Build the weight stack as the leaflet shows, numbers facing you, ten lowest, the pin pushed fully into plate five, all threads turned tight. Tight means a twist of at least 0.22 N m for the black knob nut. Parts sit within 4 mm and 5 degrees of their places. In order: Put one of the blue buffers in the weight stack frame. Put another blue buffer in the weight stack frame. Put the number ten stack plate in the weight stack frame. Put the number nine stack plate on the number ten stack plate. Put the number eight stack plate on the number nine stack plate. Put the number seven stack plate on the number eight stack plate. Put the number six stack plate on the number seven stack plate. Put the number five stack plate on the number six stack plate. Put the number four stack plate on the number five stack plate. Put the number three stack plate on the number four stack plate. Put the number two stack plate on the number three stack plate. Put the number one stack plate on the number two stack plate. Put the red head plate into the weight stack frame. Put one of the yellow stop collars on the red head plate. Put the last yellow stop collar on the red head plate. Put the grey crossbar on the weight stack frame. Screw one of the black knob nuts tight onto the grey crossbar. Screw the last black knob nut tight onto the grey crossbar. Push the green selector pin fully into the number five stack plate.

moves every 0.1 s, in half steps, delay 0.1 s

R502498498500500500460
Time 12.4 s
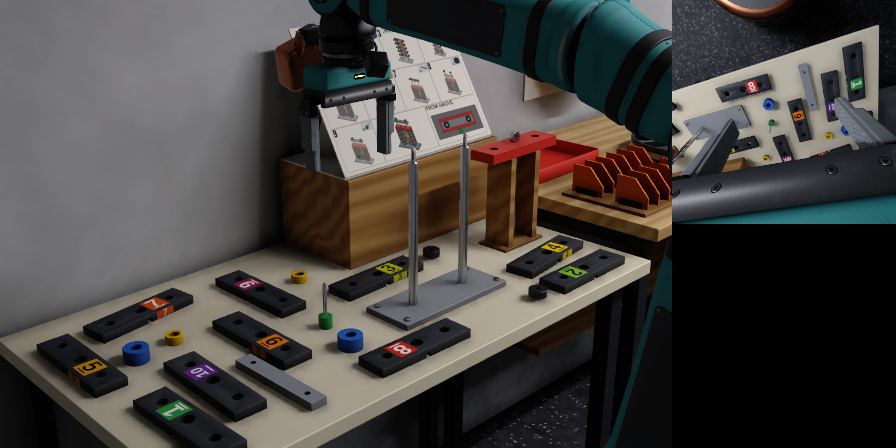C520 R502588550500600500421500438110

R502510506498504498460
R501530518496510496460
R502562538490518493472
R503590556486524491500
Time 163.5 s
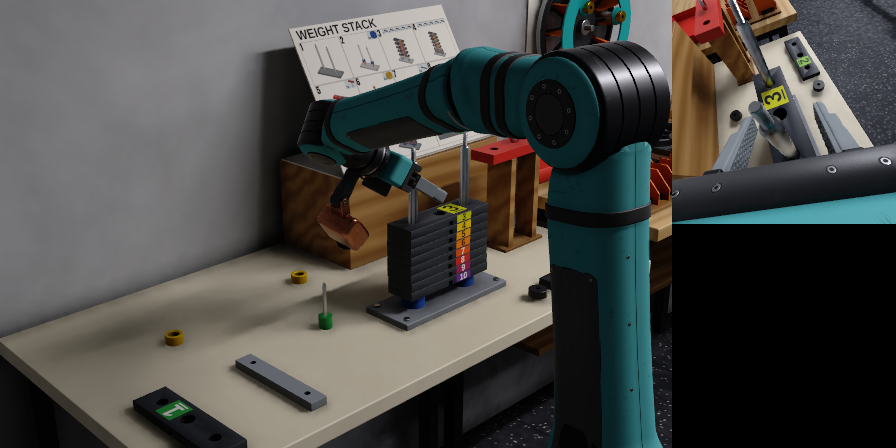C520 R536622622570559541549501413065

R541408486492580528500
R557436489496580530500
R568464494500582532500
R582490499504580532500
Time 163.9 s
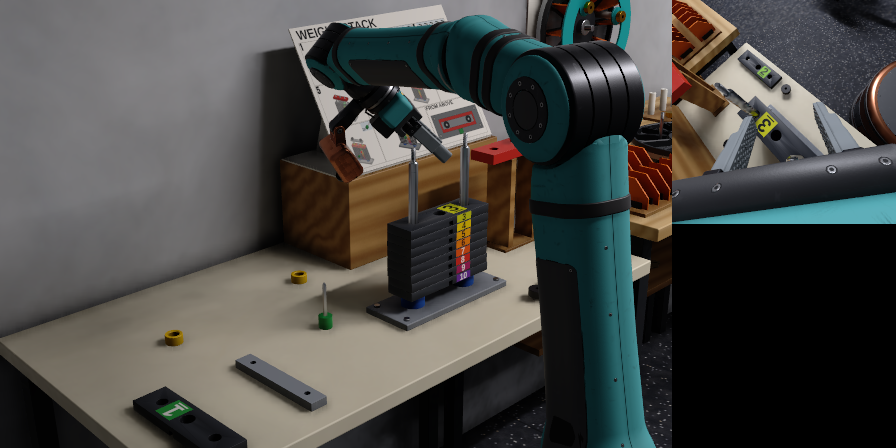C520 R542606620569572504506501400065

R590510503508580533500
R594522508512578533500
R596528510516578531500
R595530512520576529500
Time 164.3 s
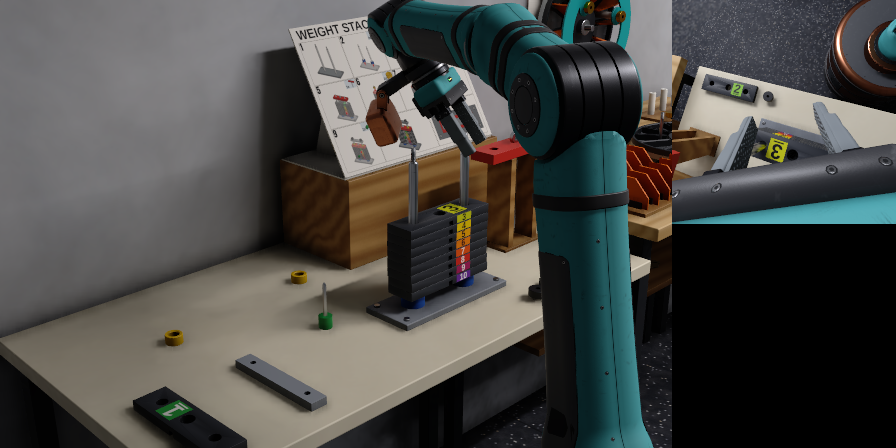C520 R556606621549584479459501409065

R595530516522576527500
R593532517527576524500
R593534521529576520500
R591542525529578516500
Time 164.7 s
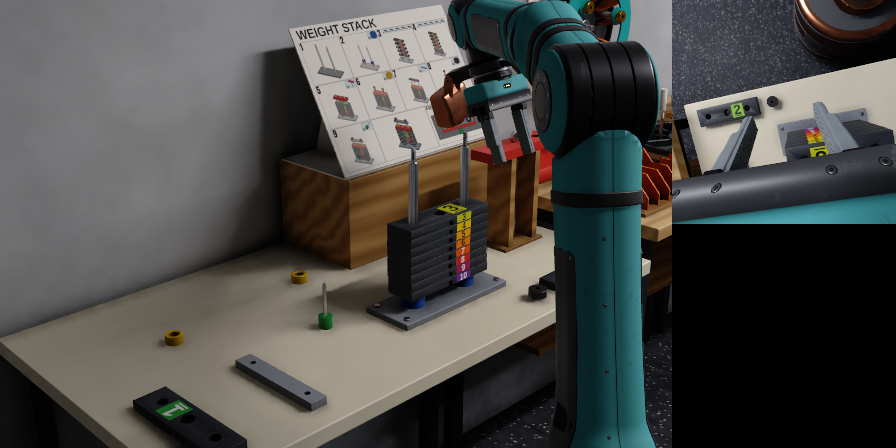C520 R573612624522594473422500437065

R588548531529578512500
R586558539528578508500
R582564543526580504500
R579576549524580499500
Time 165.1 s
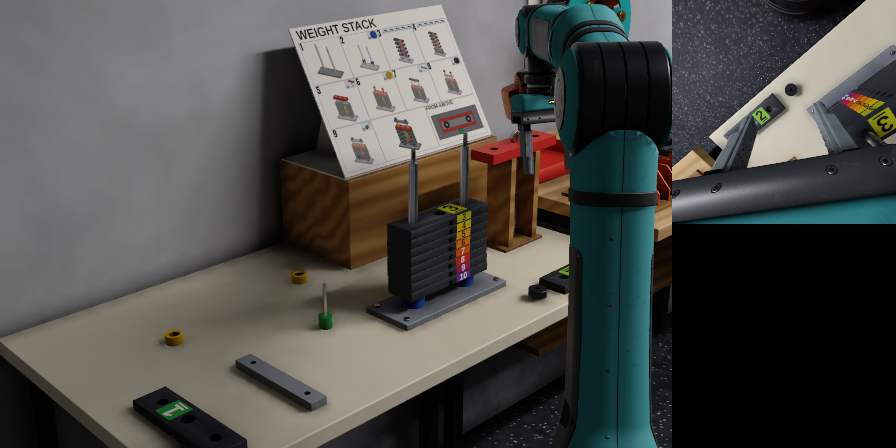C520 R588620629503599484402500480065

R573586552520582497500
R569600558518582495500
R560608564514582495500
R552614567510578495500
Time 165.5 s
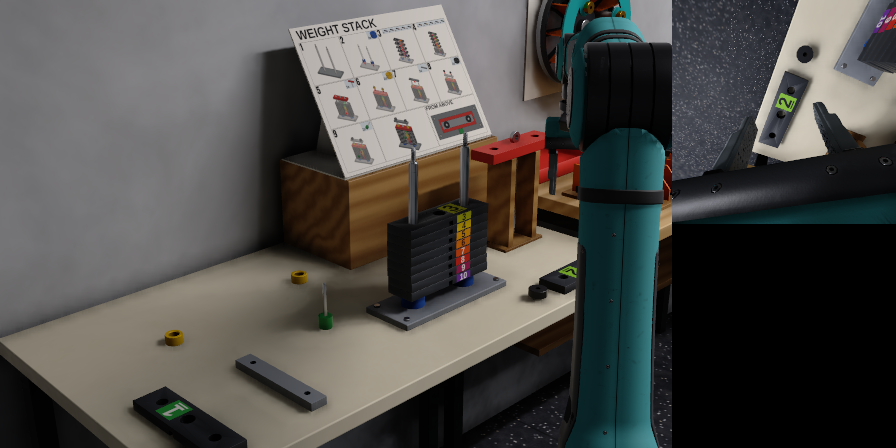C520 R601635639499600496404500529065

R540614564504570496500
R527596554502556496500
R518572539500540498500
R509538521502522498500
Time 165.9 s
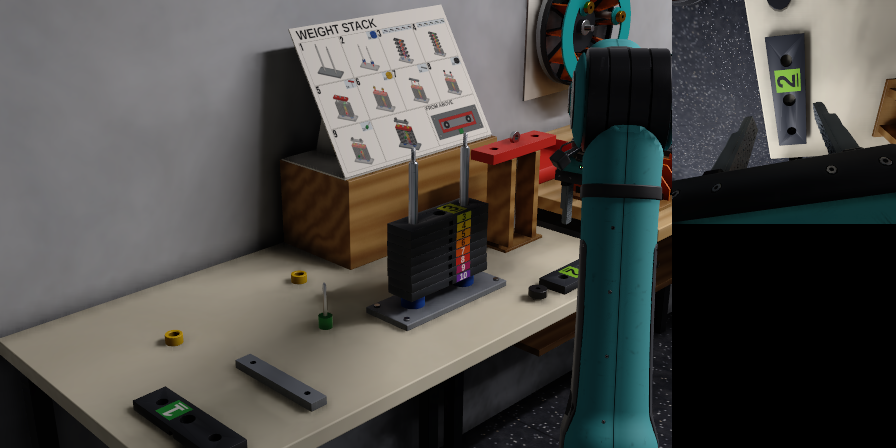C520 R609654650500600500425500567065

R504516508502510500500
hold
hold
hold
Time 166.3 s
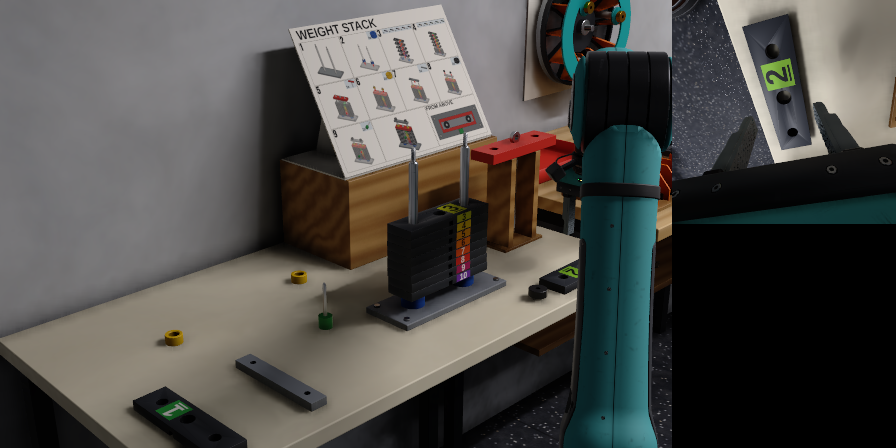C520 R610660653500600500433500574065

hold
hold
R498496498
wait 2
R498524498
R498552496
R498576496
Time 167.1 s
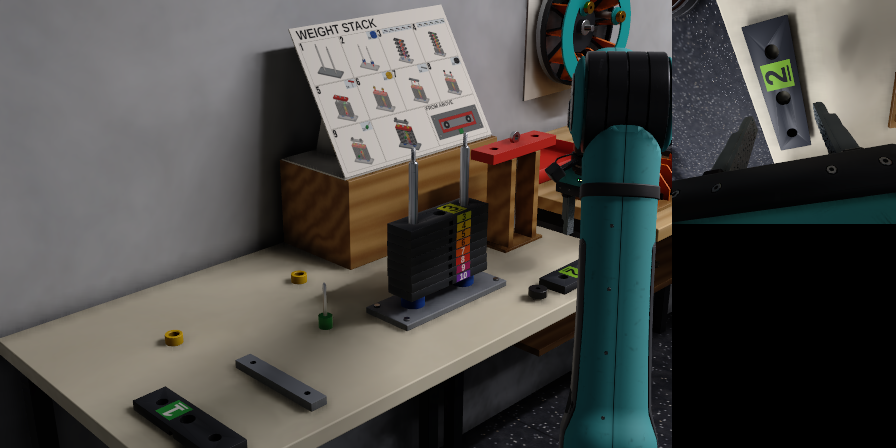C520 R610660653500600501433500574065

R500580496
R500566498
R500546498
R500522498
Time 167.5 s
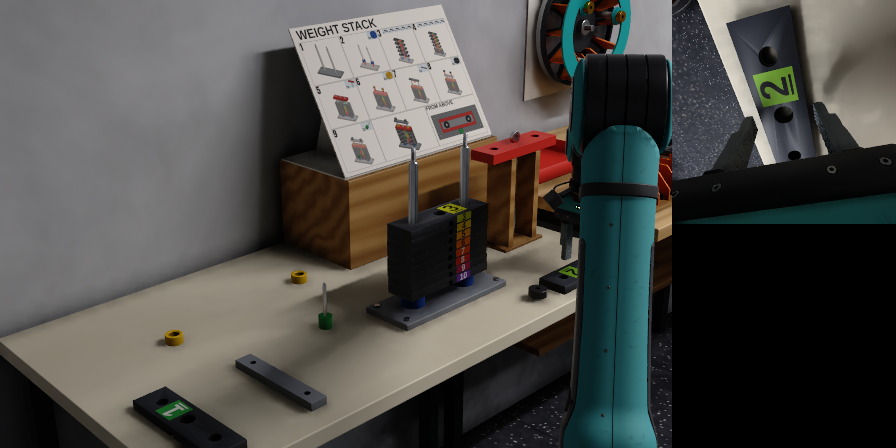C520 R610674653500600500433500574065

hold
R500500498
R498498498500500500460
R498498498500500500460
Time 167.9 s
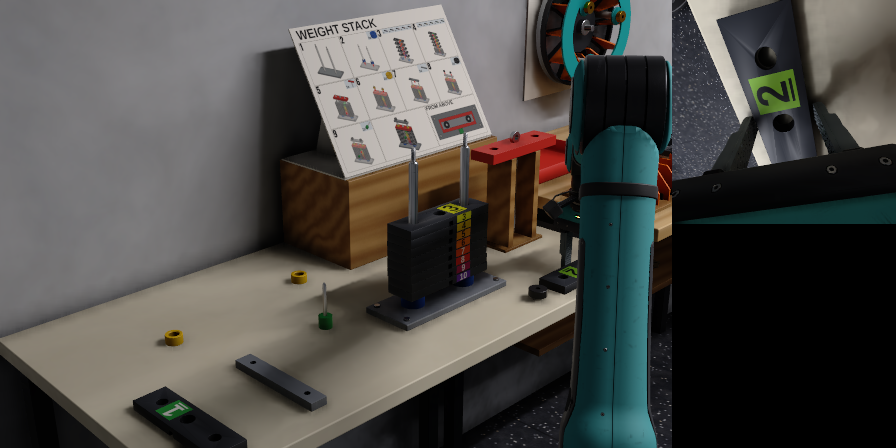C520 R610677653500600500433500574065

R500496498500500500460
R500496498500500500490
R500496498500500500490
R500496498500500500490
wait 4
R498474498500498500500
R494448498500492500500
R486414495500478498500
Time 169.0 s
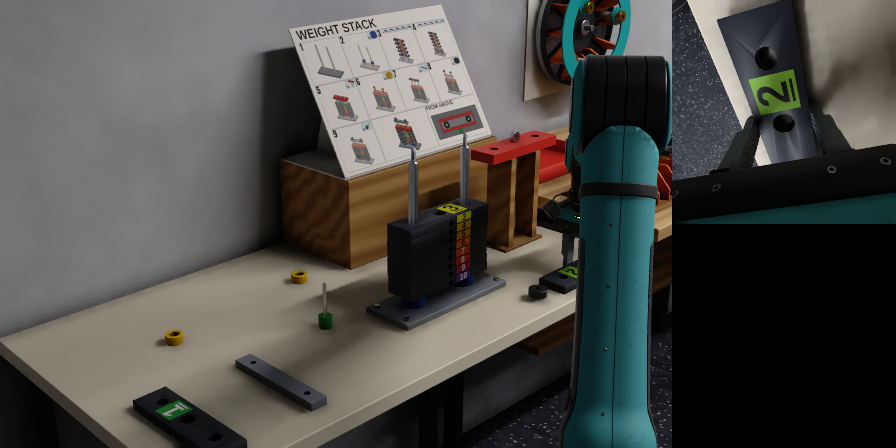C520 R610677653500600500432500574056

R476388495502462498500
R464362494502444498500
R454348493502432500500
R450342493502424500500
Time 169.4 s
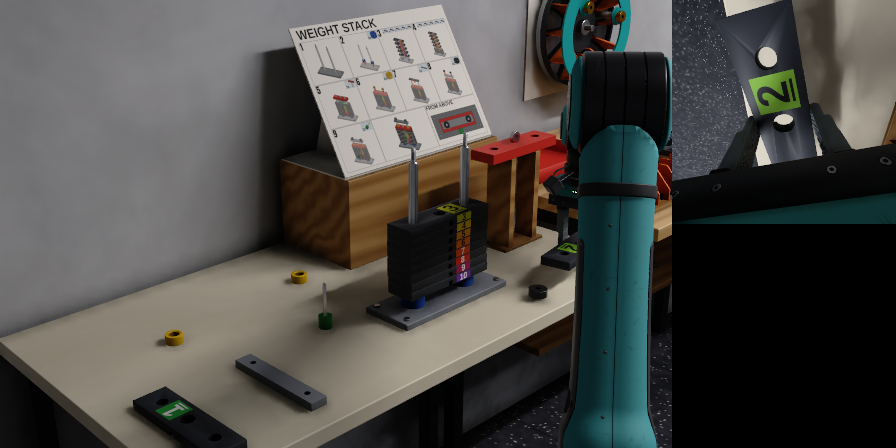C520 R607662652501600500419501559056

R448344491504420500500
R448348491504420500500
R447350489504420500500
R445356487504420500500
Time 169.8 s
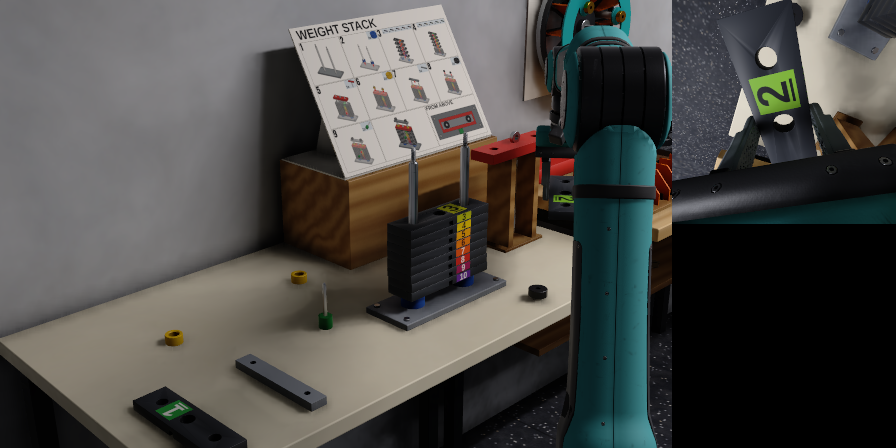C520 R598637651501600502401500515056

R443364485502420500500
R441374483502420500500
R441382481502420502500
R437392476502420502500
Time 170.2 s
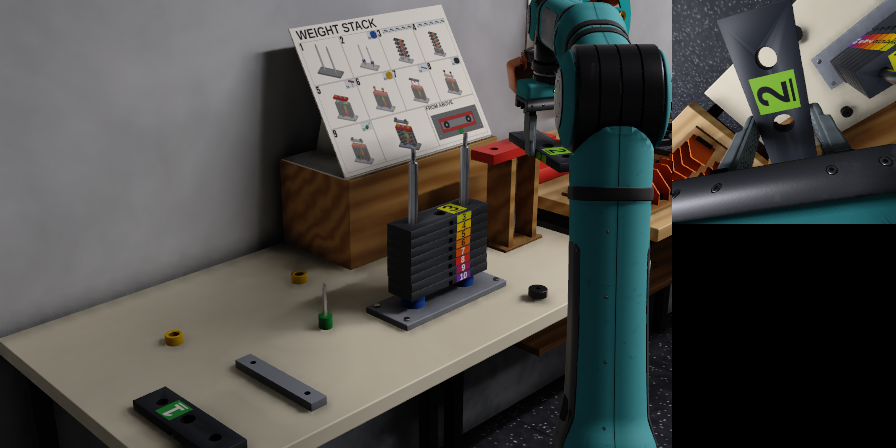C520 R588615649500600503406501467056

R438398472500418502500
R436406470500418500500
R434412470500418500500
R432418468500420500500
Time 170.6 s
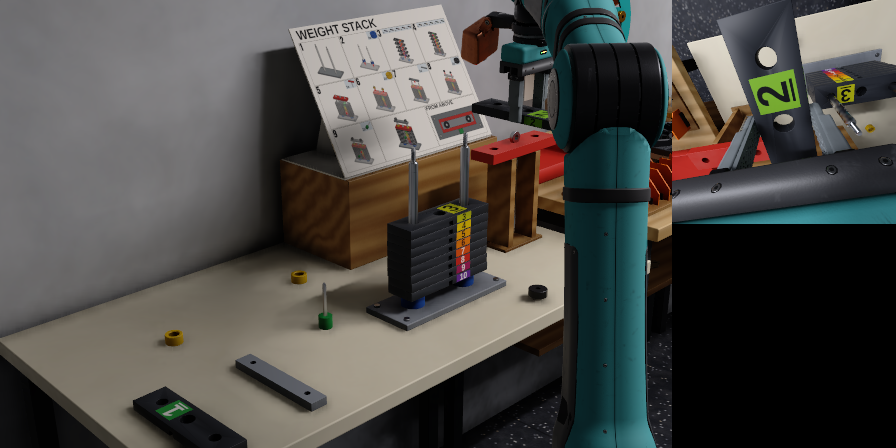C520 R578598645498600502433500426056

R432422466500420500500
R432428464500420500500
R432434466500420500500
R430452466500420500500
